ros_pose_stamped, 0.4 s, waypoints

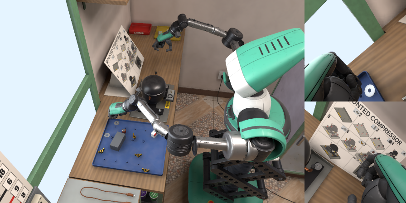R 494 -433 1037, -1 1 -100, 100 0 -1, 25, tips 16 19 107, 17 74 108, 6 44 74, -10 40 66, -22 39 59. L 699 -32 865, 15 -2 -99, -98 13 -15, 0, tips 25 -45 84, 17 -49 125, 6 -43 76, -10 -40 71, -23 -39 63. Base. Camera 393 747 1848, 9 -68 -73, -99 -14 0
right_pose: {position: {x: 0.4938, y: -0.4328, z: 1.0374}, orientation: {x: -0.708, y: -0.706, z: 0.001, w: 0.005}}
right_gripper: {position: 0.0249}
right_thumb: {thumb_x: 0.0163, thumb_y: 0.0191, thumb_z: 0.1069}
right_index: {index_x: 0.0165, index_y: 0.0743, index_z: 0.1079}
right_middle: {middle_x: 0.0062, middle_y: 0.0437, middle_z: 0.0744}
right_ring: {ring_x: -0.0097, ring_y: 0.0404, ring_z: 0.0661}
right_little: {little_x: -0.0216, little_y: 0.0391, little_z: 0.0593}
left_pose: {position: {x: 0.6993, y: -0.0321, z: 0.8646}, orientation: {x: -0.658, y: 0.749, z: -0.057, w: 0.052}}
left_gripper: {position: 0.0000}
left_thumb: {thumb_x: 0.0245, thumb_y: -0.0453, thumb_z: 0.0839}
left_index: {index_x: 0.0170, index_y: -0.0495, index_z: 0.1251}
left_middle: {middle_x: 0.0064, middle_y: -0.0435, middle_z: 0.0757}
left_ring: {ring_x: -0.0098, ring_y: -0.0396, ring_z: 0.0715}
left_little: {little_x: -0.0226, little_y: -0.0388, little_z: 0.0628}
base: {forward: 0.0000, left: 0.0000, turn_left: 0.000}

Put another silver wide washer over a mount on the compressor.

right_pose: {position: {x: 0.4939, y: -0.4328, z: 1.0374}, orientation: {x: -0.708, y: -0.706, z: 0.001, w: 0.006}}
right_middle: {middle_x: 0.0063, middle_y: 0.0437, middle_z: 0.0745}
right_ring: {ring_x: -0.0098, ring_y: 0.0404, ring_z: 0.0660}
right_little: {little_x: -0.0215, little_y: 0.0391, little_z: 0.0594}
left_pose: {position: {x: 0.7020, y: -0.0309, z: 0.8383}, orientation: {x: -0.658, y: 0.749, z: -0.055, w: 0.048}}
left_thumb: {thumb_x: 0.0220, thumb_y: -0.0447, thumb_z: 0.0803}
left_index: {index_x: 0.0173, index_y: -0.0481, index_z: 0.1246}
left_middle: {middle_x: 0.0059, middle_y: -0.0435, middle_z: 0.0740}
left_ring: {ring_x: -0.0098, ring_y: -0.0399, ring_z: 0.0659}
left_little: {little_x: -0.0222, little_y: -0.0389, little_z: 0.0604}
base: {forward: 0.0001, left: 0.0001, turn_left: 0.000}
